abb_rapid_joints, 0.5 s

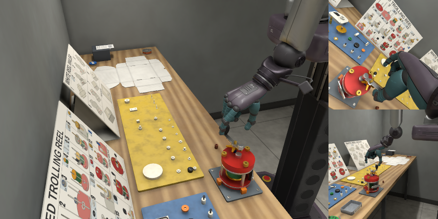R joints -59 55 -10 131 34 -44 9, 359 223 184, 13 -4 -99, 96 23 12, 47, tips 15 4 122, 15 90 125, 6 43 74, -10 40 66, -21 39 60. Torso joints 887. Base. Camera 629 773 614, -11 -84 -53, -99 15 -3
MoveAbsJ [-59.0,55.3,-9.7,131.3,33.6,-44.0,8.9], vmax, fine, tool0;
g_MoveTo 47.4;
Set_thumb [15.5,4.4,122.4];
Set_index [15.3,90.2,125.3];
Set_middle [6.0,43.3,74.1];
Set_ring [-10.3,40.3,66.3];
Set_little [-21.3,39.3,59.5];
Set_torso [887.0];
Set_base [0.0,0.0,0.0];

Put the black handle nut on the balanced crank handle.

MoveAbsJ [-62.2,58.0,-18.2,118.0,72.7,-24.5,-3.9], vmax, fine, tool0;
g_MoveTo 17.0;
Set_thumb [16.9,25.2,106.3];
Set_index [16.9,68.9,107.4];
Set_middle [6.0,43.3,74.0];
Set_ring [-10.4,40.5,66.5];
Set_little [-21.0,39.2,59.5];
